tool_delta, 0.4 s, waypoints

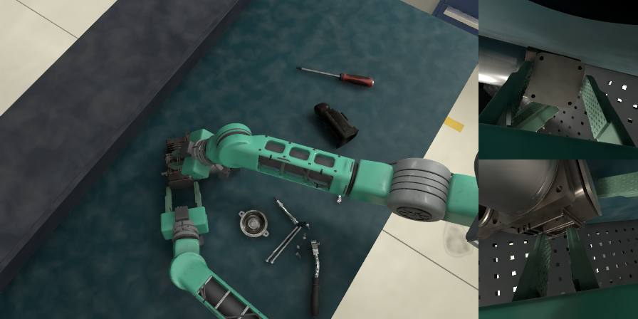R -205 952 366, -71 69 13, -18 0 -98, 23. L -185 1004 308, -16 35 92, -99 0 -17, 64. Base. Camera 1033, -3 93 36, 100 3 0

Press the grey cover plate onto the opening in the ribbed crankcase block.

R514500508499503500501 L499499505501500500490 B500500500
